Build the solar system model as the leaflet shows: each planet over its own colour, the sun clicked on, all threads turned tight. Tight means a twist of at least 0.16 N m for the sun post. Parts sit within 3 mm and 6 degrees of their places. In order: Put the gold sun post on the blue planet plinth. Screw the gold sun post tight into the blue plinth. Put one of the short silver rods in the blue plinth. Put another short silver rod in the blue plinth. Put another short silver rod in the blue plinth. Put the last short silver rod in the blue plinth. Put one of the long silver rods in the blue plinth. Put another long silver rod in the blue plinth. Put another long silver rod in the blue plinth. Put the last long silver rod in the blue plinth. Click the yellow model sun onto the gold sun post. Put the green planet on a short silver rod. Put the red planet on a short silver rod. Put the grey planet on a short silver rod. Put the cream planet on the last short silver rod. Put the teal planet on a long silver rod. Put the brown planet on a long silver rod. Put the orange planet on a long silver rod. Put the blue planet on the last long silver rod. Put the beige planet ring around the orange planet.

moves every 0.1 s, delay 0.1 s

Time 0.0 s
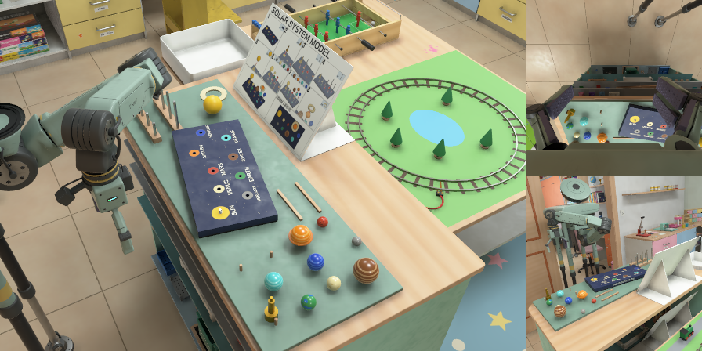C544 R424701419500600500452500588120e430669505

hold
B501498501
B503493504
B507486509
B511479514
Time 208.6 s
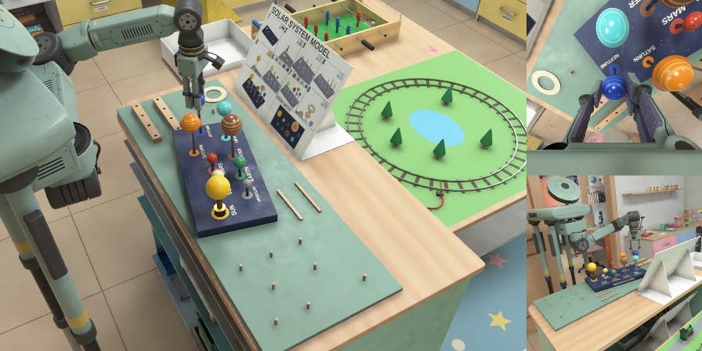C544 R451718551500600500467500406036e364679539

R500506500
R500505500
R500505500
R500504500
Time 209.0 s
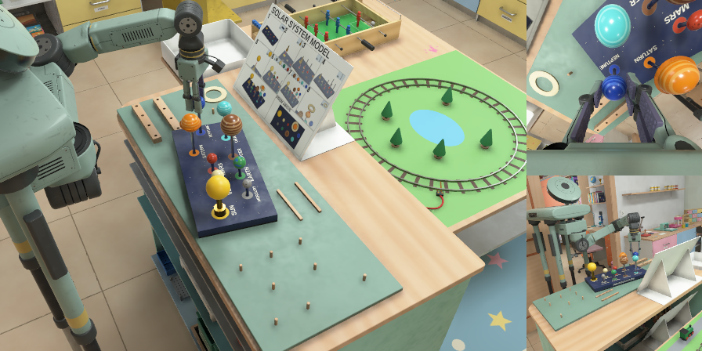C544 R451720551500600500467500406036e364679539

hold
hold
R500501500500500500513
hold
hold
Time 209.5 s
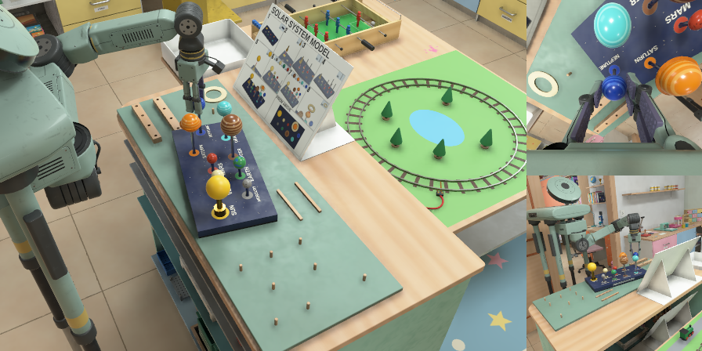C544 R451721551500600500467500406036e363680539

hold
R500499500
hold
hold
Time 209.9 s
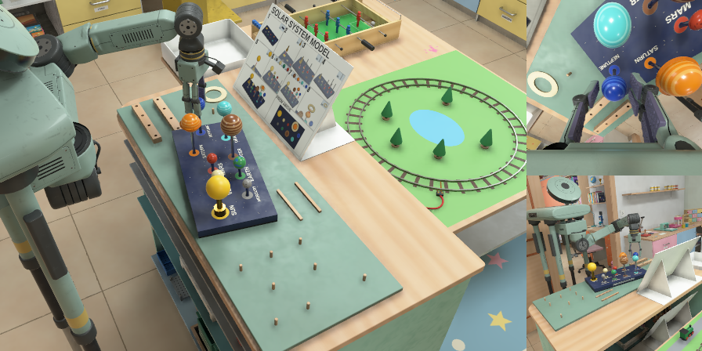C544 R451721551500600500467500406050e363680539

hold
R500487500
R500473500
R500463501
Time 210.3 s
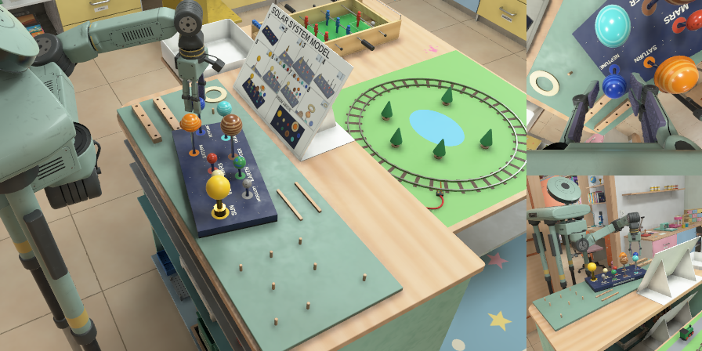C544 R451718551500600500467500406050e364679539

R500463504500500500540
R502476515500501500540
R503492528500501501540
R504510541500501501540
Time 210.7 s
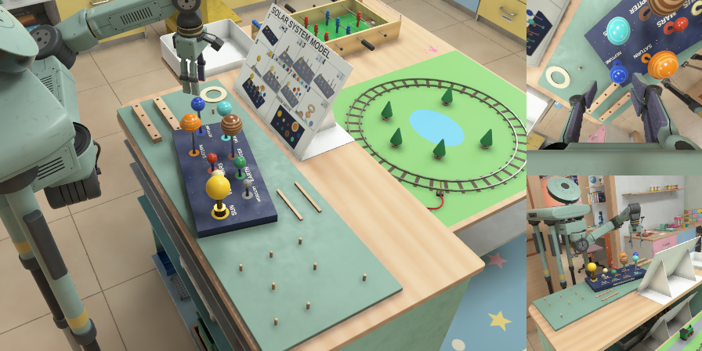C544 R451706557500600500466500406064e368673538

R505521548500502500500e512505505
R505526552501503500500e513502504
R504525552e516506506
R504526553501502500500e520513508
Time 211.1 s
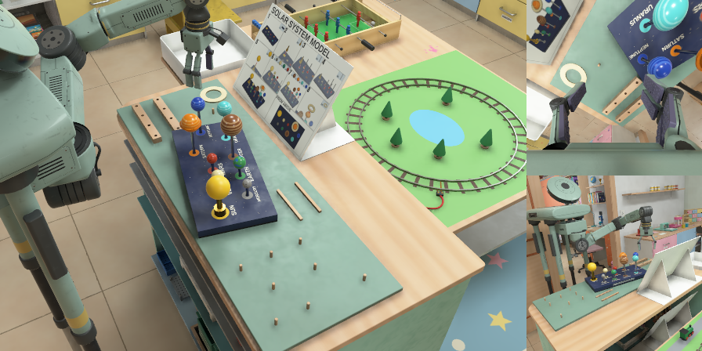C544 R453713574499600499463499407094e372674540

R505528553501502499500
R505529550501503499500
R504531549
R504537541502502500500
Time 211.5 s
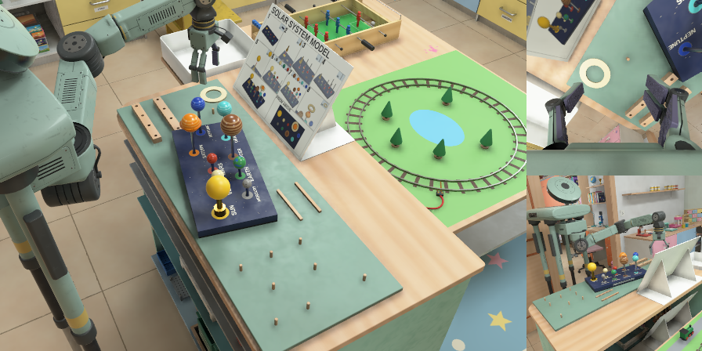C544 R455724596500600499460499408096e382680544

R503541530
R502540517
R500534508501500500500
R500520502
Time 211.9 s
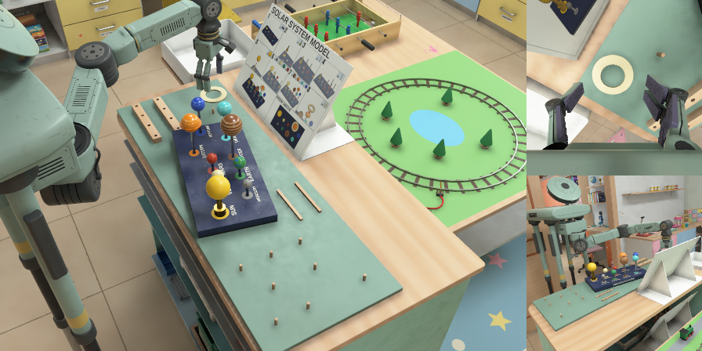C544 R456740606500600500459500409096e390689546

hold
hold
hold
hold
R500508501
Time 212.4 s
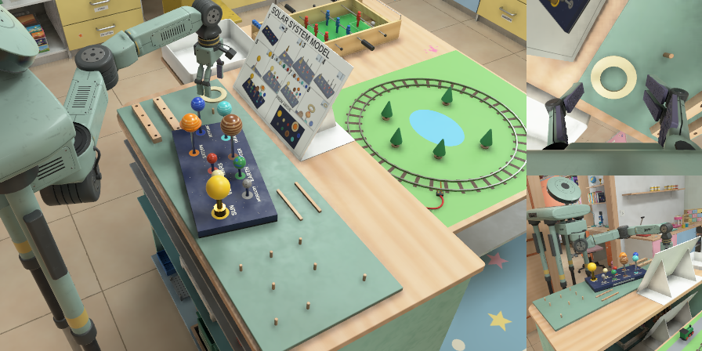C544 R456744606500600500459500409096e389691546

R500515501
R500520500
R501518500
R500511500
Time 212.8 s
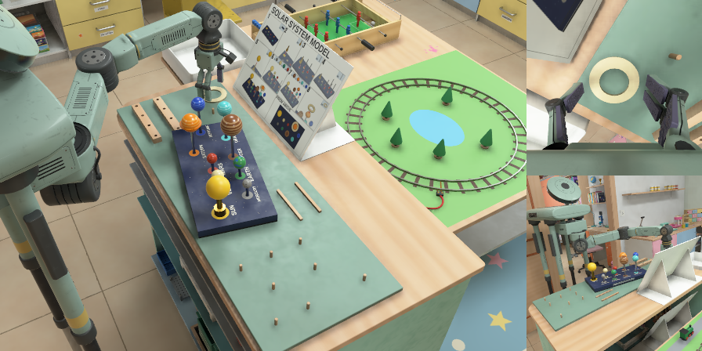C544 R456749607500600500459500409096e389693547

hold
R500500500
R501500500500500500460
R501500500500500500460
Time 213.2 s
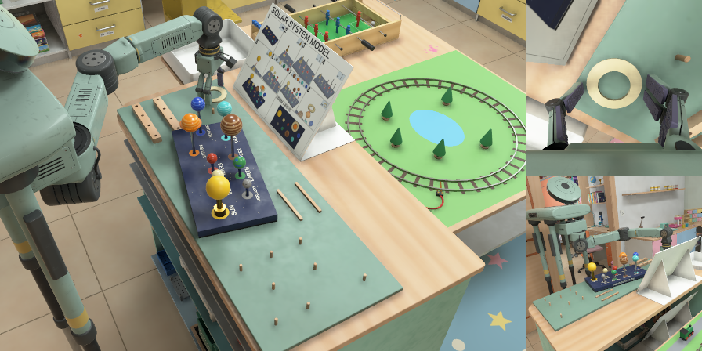C544 R456751607500600500459500409096e389695547

R500500500500500500460
R500500500500500500460
R500500500500500500460
R500501500500500500490
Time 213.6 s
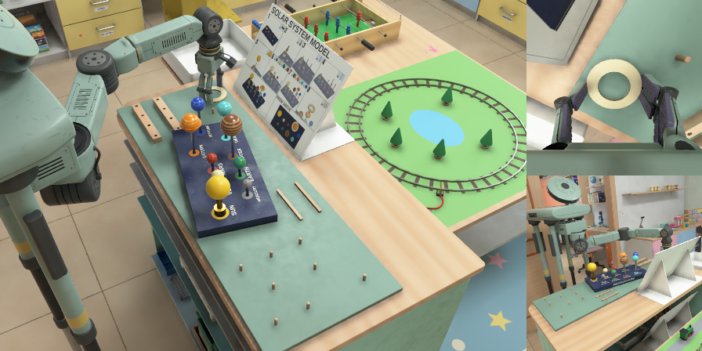C544 R456751607500600500459500409082e389695547

R500500500500500500490
R500501500500500500490
hold
hold
